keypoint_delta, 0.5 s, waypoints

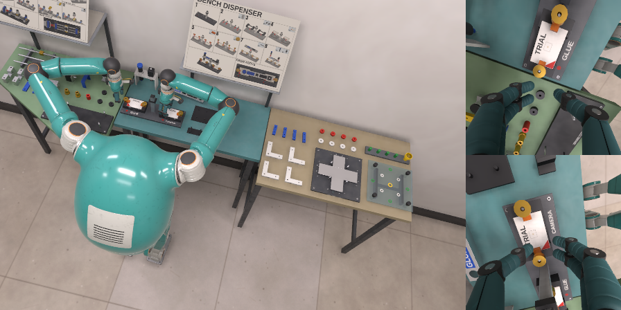R -110 1592 1101, -2 100 -5, -39 -5 -92, 30, tips 0 -25 146, 12 23 147, -12 22 147. L -342 1570 1146, 0 100 6, 8 6 -99, 30, tips 0 25 146, 12 -22 147, -12 -22 146. Base. Camera 2462, 12 87 48, 99 -13 0

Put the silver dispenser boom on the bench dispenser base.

R582475438463498498542501508t500502500i500500499m500501499 L416476466537498526463503465t500498500i500500500m500500500 B500500500
